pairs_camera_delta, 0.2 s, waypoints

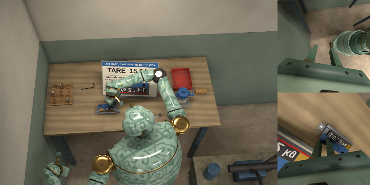R -165 74 2009, -2 50 87, -61 68 -41, 15. L -426 438 1808, 15 10 98, 94 29 -18, 41. Base. Camera 1841, 2 -50 -87

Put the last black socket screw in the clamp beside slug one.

R: position x=-1 y=+3 z=+5 rotation rx=+0.1 ry=-1.1 rz=-2.1 | L: position x=+0 y=+0 z=+0 | base forward=+0 left=+0 turn_left=+0.0
